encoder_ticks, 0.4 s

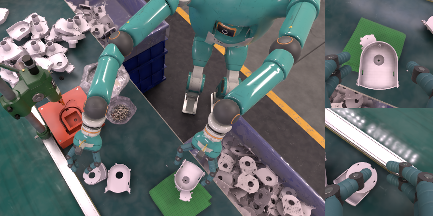R joints 91 59 -31 50 -132 64 -79, 793 -479 55, 61 -21 -77, -13 -98 16, 23, tips 0 -20 145, 12 19 147, -12 20 147. L joints 134 14 -98 28 -74 53 -72, 764 -116 114, 51 -27 -81, -45 -89 1, 87, tips 0 53 146, 12 -51 147, -12 -52 147. Torso joints 317. Camera 1014 -186 958, -48 -6 -88, -14 99 2
3078,2725,1693,2621,543,2778,1146,23,0,-20,145,12,19,147,-12,20,147,3569,2206,928,2370,1205,2653,1227,87,0,53,146,12,-51,147,-12,-52,147,317

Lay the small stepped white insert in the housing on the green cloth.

3063,2708,1684,2613,534,2751,1159,23,0,-20,145,12,20,147,-12,20,146,3569,2207,927,2372,1205,2652,1228,88,0,53,146,12,-52,147,-12,-52,147,317
